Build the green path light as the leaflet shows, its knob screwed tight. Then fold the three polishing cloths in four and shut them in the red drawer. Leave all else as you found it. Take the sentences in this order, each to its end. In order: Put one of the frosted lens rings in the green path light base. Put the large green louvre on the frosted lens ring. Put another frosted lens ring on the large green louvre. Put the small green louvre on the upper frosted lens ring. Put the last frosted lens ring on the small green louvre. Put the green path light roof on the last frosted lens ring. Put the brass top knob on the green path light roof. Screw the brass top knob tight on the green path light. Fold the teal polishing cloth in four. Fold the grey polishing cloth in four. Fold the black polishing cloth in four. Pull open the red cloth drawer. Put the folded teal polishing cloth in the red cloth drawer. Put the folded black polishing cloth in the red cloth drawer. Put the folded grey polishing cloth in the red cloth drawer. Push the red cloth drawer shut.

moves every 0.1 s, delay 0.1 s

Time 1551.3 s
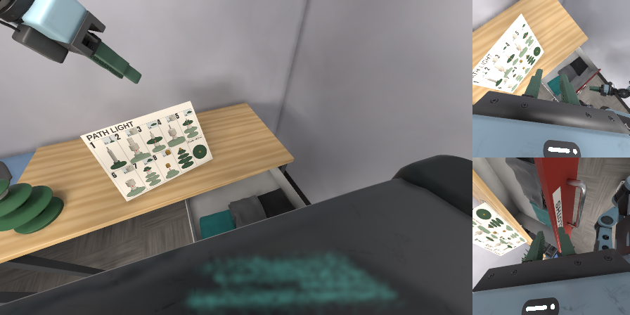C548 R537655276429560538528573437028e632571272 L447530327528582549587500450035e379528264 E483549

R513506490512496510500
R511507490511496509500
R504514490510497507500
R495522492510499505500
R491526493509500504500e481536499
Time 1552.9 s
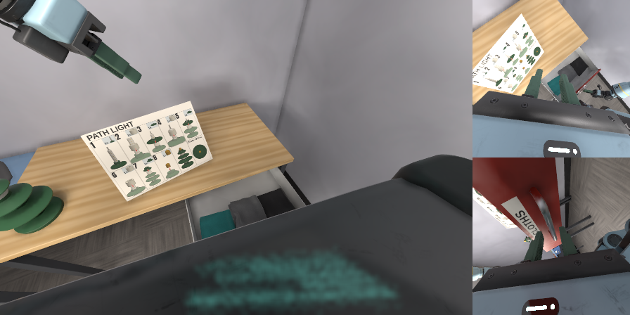C548 R533679270418528549513594468032e616600267 L447530328528582549587500450035e379528264 E483549

R495502503
R495502503
R496501502
R496501502
R495502503
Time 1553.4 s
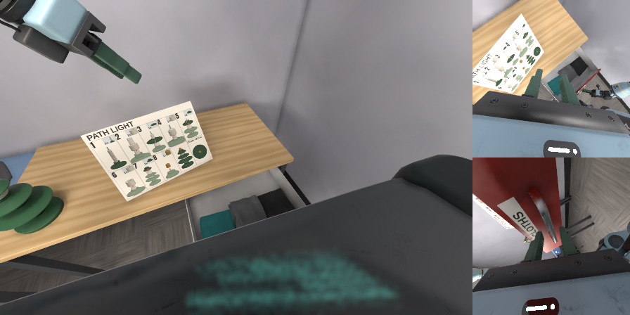C548 R531680272418528549513594468032e614601268 L447530328528582549587500450035e379529264 E483549

R495502503
R496502503
R496502503
R495502503
R495502502
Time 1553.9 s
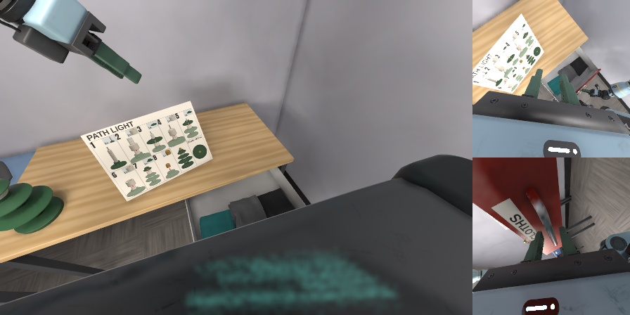C548 R528681273418528549513594468032e613602268 L447530328528582549587500450035e379529264 E483549

R496501502500501499500
R496501503
R495502503500500500500
R495502503
R497501502
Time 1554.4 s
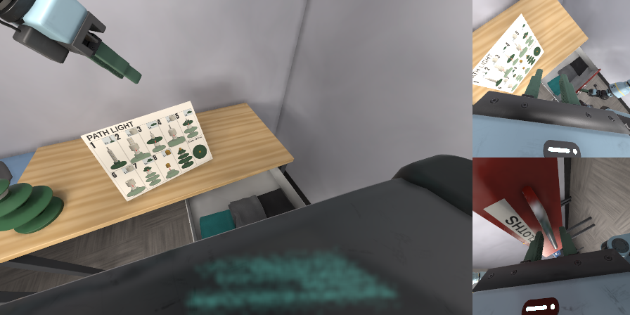C548 R526682275418529550514594468032e611603268 L447530327528582549587500450035e379529264 E483549

hold
hold
R499500500
hold
hold
R500500500500500500468
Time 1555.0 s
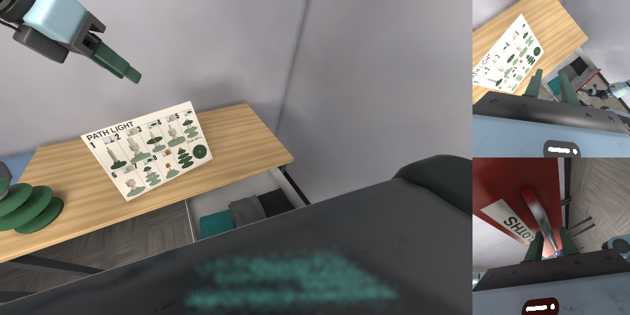C548 R525682275418529550514594468032e611603268 L447530328528582549587500450035e379529264 E483549

hold
hold
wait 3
R500500502
R498500505
R497500508
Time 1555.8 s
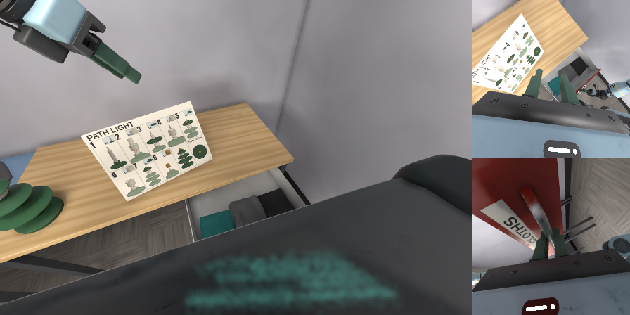C548 R525682275418528550513594468012e611604268 L447530328528582549587500450035e379529264 E483549

R495500512
R493500517
R492500521
R491500523
R491500524
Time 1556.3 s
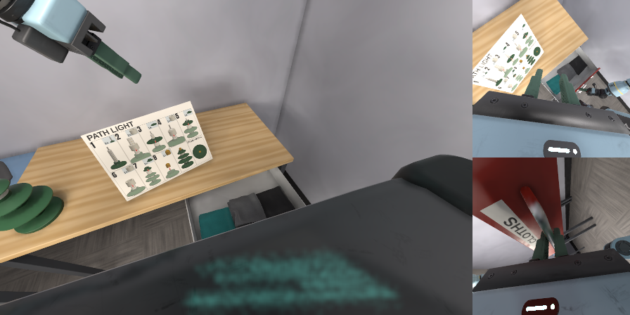C548 R523682280418529549513594467012e610603271 L447530327528582549587500450035e379528265 E483549

R491500524
R491500523
R491500523
R491500524
R491500524
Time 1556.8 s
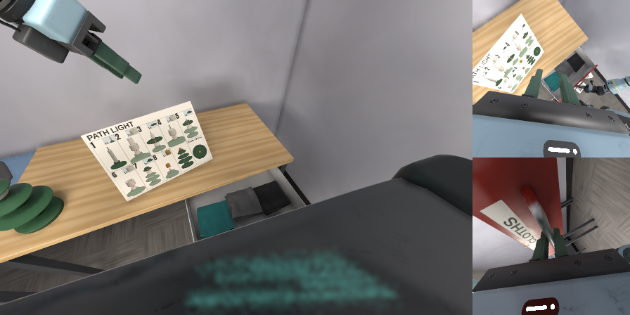C548 R519682289418529549513594467012e608603275 L447530328528582549587500450035e379528265 E483549

R491500524
R491500523
R491501523
R491501524
R491501524
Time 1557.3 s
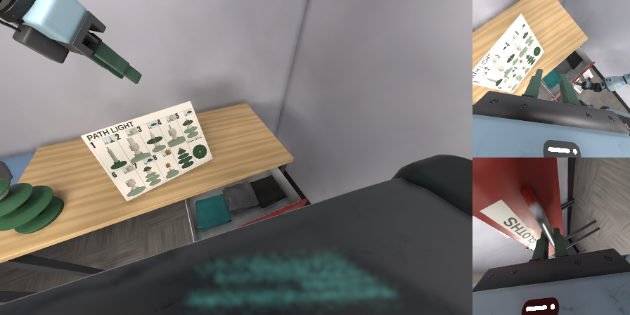C548 R516682298418528549513594467012e606603278 L447530328528582549587500450035e379529265 E483549

R491501523
R491501523
R491501523
R491501523
R491501523
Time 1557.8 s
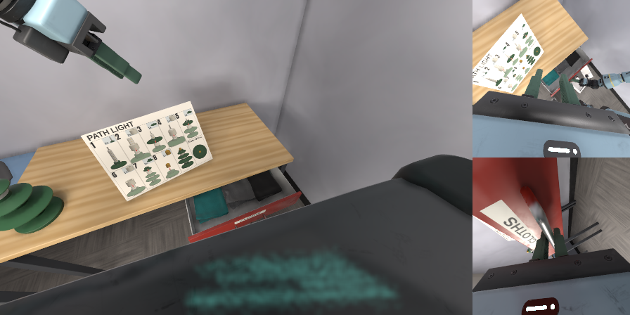C548 R512682307418528549513594467012e602604282 L447530328528582549587500450035e379529265 E483549

R491501523
R491501523
R491501523
R491501523
R491501523
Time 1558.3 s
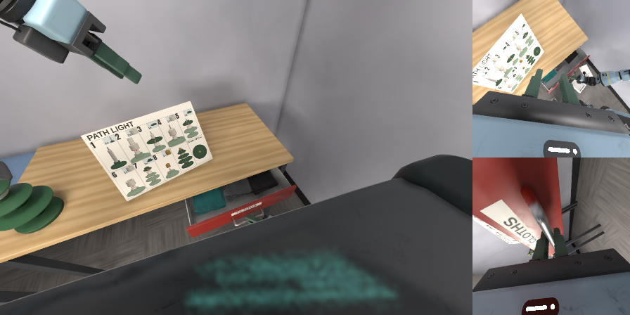C548 R508682316418528549513594468012e599604285 L447530328528582549587500450035e379529265 E483549

R491501522
R491501523
R491501523
R491501523
R491501522
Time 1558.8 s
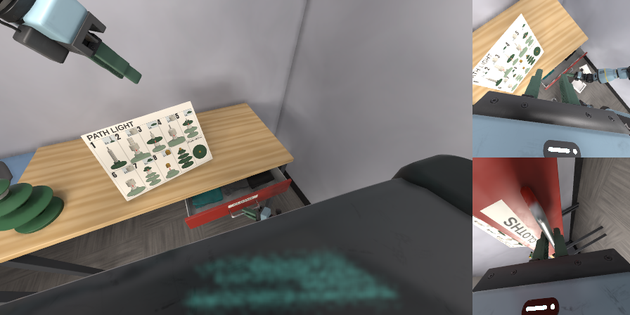C548 R504682325417528549513594468012e594604289 L447530328528582549587500450035e379529265 E483549

R491501522
R491501523
R491501523
R492501521
R494501517
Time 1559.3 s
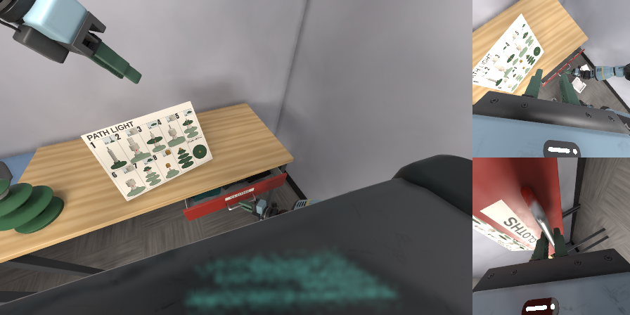C548 R501682334417528549513594468012e589604293 L447530328528582549587500450035e379529265 E483549

R495501514
R495501513
R495501513
R495501514
R495501514
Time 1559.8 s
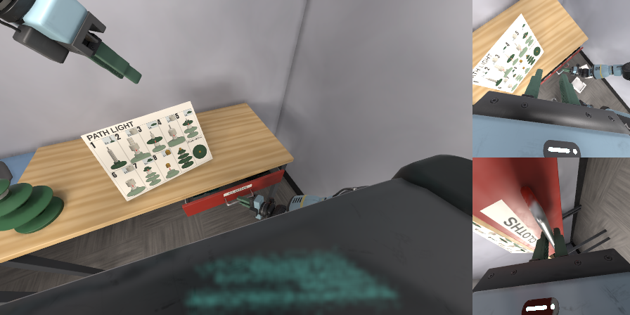C548 R499682339417528549513594468012e586604295 L447530328528582549587500450035e379529265 E483549

R495501514
R496501512
hold
R498501506
hold
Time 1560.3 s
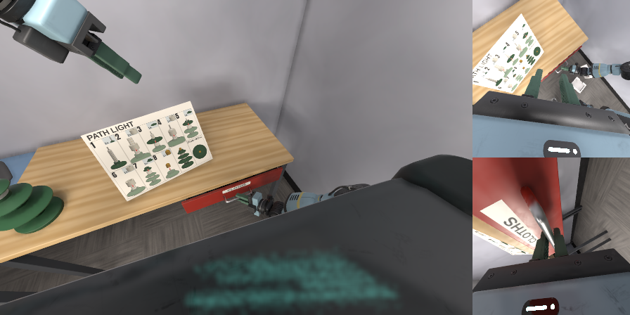C548 R498682342417528549513594468012e584604296 L447530328528582549587500450035e379529265 E483549

hold
R498501506
R497501507
R497501509
R497501509
R497501509
R497501509
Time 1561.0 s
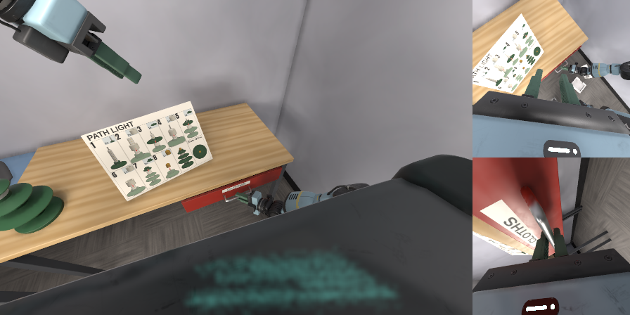C548 R497682343417528549513594468012e583604296 L447530328528582549587500450035e379529265 E483549

R497501509
R497501509
R497501509
R497501509
R497501508
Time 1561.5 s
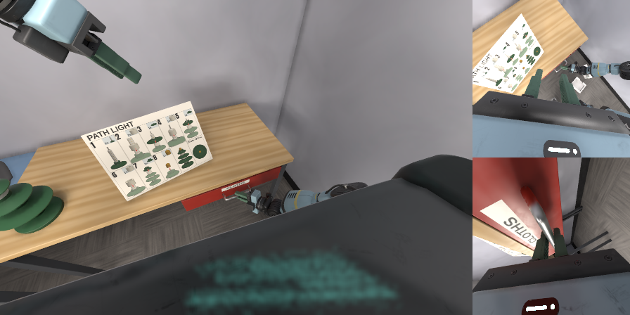C548 R496682345417528549513594468012e581604297 L447530328528582549587500450035e379529265 E483549

R497501508
R497501508
R497501509
R497501509
R497501509
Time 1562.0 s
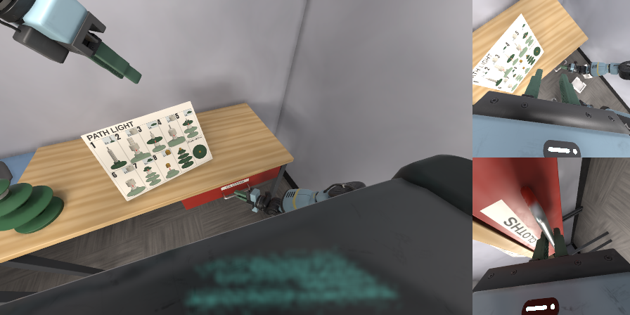C548 R496682347417528549513594468012e580604298 L447530328528582549587500450035e379529265 E483549

R497501508
R497501508
R497501509
R497501509
R496501510
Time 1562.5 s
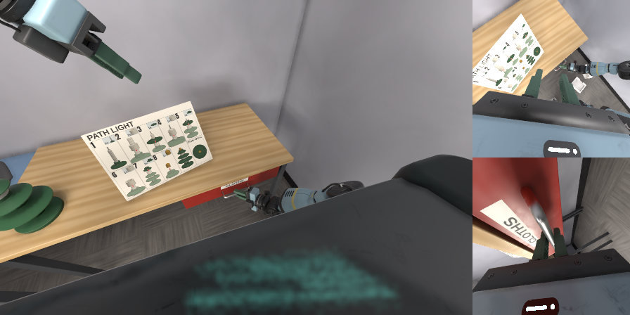C548 R495682348417528549513594468012e579604298 L447530328528582549587500450035e379529265 E483549

R496501511
R500501501500500500500
R500501501500500499500
hold
hold
R499501502
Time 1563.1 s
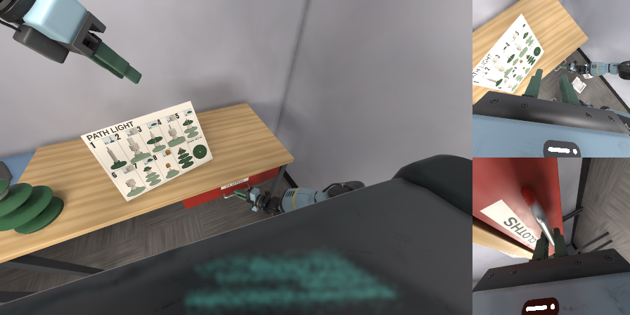C548 R495682348417528549513594468012e579604298 L447530328528582549587500450035e379529264 E483549

hold
R500500500500500500500
hold
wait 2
R500500500500500500520
hold
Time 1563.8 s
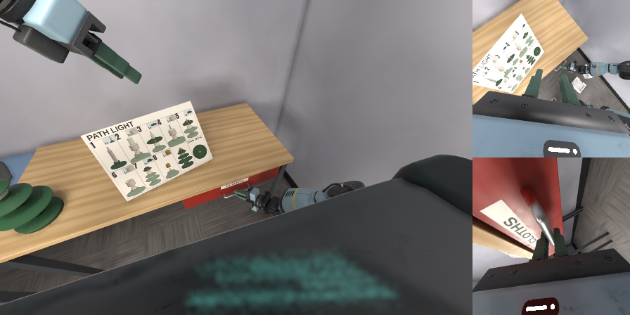C548 R495682348417528549513594468012e579604298 L447530328528582549587500450035e379529264 E483549

hold
hold
hold
hold
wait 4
R506498497500501499500
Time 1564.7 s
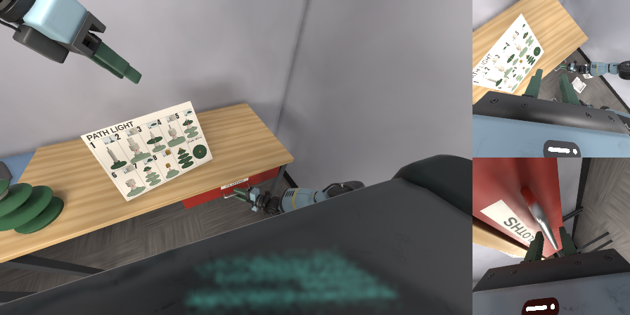C548 R495682348417528549513594468032e580604298 L447530328528582549587500450035e379529264 E483549

R513496493
R516495491
R516495491
R516495491501500500500
R516494491501500500511
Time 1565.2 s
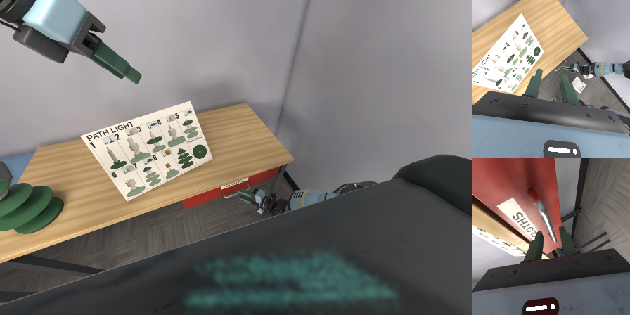C548 R503680343418529550513594468032e589601296 L447530328528582549587500450035e379529264 E483549

R518489489
R521485486500499500516
R523484485
R523484486500500500511
R523483486
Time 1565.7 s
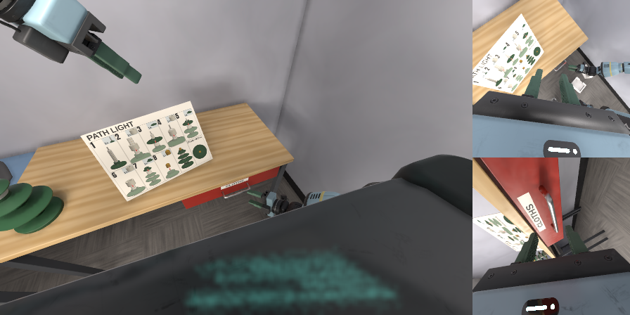C548 R515672336418529550514594468066e604594292 L447530328528582549587500450035e379529264 E483549

R523483486500500501511
R523484486
R521485487
R513490492
hold
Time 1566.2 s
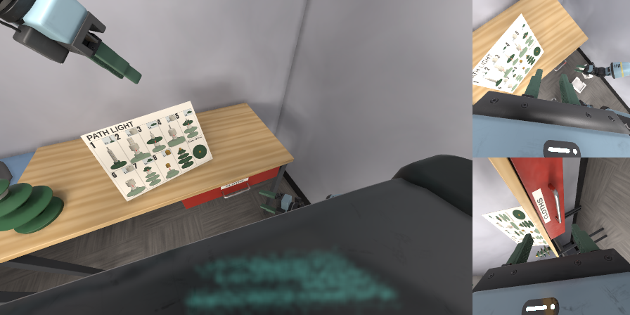C548 R526664329418529550513594468077e615586288 L447530328528582549587500450035e379529264 E483549

hold
hold
hold
hold
hold
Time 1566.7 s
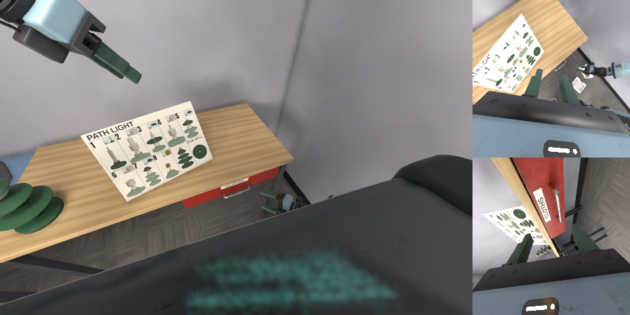C548 R526664329418528550513594468077e615586288 L447530328528582549587500450035e379529264 E483549

hold
hold
hold
hold
hold
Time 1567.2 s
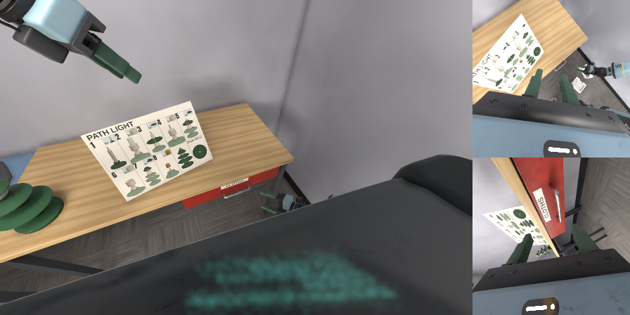C548 R526664329418528550513594468077e615586288 L447530327528582549587500450035e379528264 E483549

done
